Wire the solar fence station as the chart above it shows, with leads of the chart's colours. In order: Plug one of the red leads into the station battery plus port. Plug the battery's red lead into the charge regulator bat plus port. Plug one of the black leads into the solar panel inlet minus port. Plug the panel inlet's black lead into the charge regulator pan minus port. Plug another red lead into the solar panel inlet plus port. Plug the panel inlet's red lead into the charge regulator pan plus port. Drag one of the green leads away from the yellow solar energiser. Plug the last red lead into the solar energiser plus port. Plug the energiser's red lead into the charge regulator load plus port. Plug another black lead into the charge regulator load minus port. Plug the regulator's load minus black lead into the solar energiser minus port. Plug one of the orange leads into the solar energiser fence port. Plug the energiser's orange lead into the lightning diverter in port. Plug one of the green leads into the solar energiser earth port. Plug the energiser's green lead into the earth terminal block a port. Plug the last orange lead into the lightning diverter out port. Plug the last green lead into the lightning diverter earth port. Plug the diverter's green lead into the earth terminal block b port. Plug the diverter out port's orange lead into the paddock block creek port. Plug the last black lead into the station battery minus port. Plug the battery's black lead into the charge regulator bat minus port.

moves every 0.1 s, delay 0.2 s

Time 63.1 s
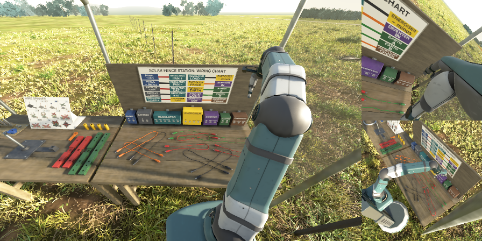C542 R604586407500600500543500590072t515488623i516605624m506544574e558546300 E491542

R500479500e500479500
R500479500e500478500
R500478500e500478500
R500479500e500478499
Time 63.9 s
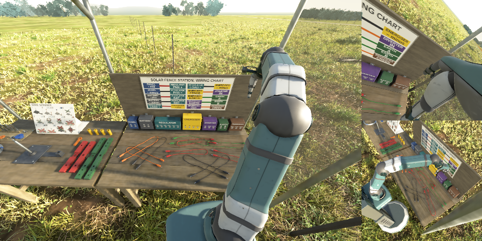C542 R604586407500600500543500590072t515488623i516605624m506544574e558546300 E491542

hold
hold
E501502
E507519
E518546
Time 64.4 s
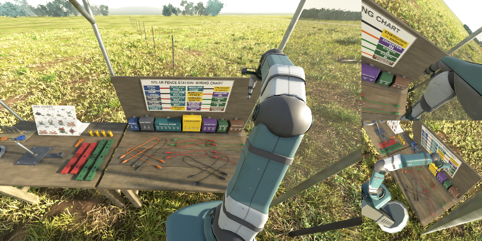C542 R604588407500600500543500590072t515488623i516605624m506544574e557545300 E491542

E529573
E534583
E529570
hold
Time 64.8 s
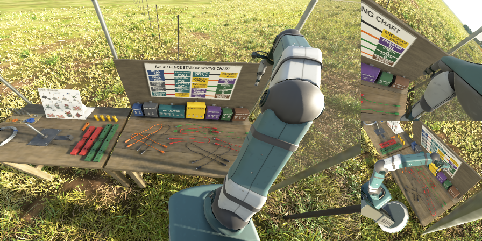C548 R611586404500600500547500588072t515488623i516605624m506544574e560543298 E493547

hold
hold
hold
hold
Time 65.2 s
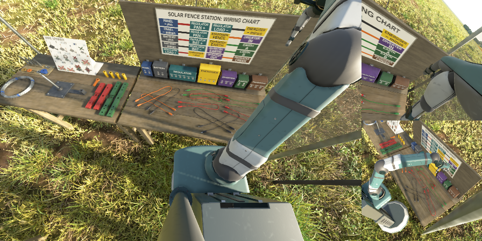C563 R630580394500600500556500583072t515488623i516605624m506544574e568538295 E500563

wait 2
R509507488499503501500t500510501i500490501
R519516475499506501500t500512501i500489501
R527524461498508501500t500513500i500487499
R530528452498510502500t500510496i499487489
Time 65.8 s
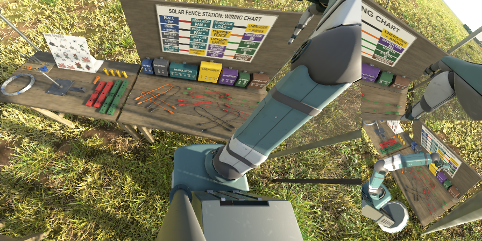C564 R632581392499600500558501581068t515490624i516602625m506544574e568537294 E500564

R529532446497511502500t500511490i500485483
R526533443497511502500t501512484i501489486
R522533442497511502500t501510486i502490493
R518533440497511502500t501511492i501497498
